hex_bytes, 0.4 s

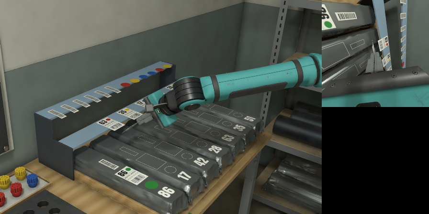R -33 589 1124, -62 65 43, -54 -76 37, 0. Camera 782, 2 43 90, 100 -5 0

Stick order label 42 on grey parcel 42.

54450973F85A80F7F5FFF
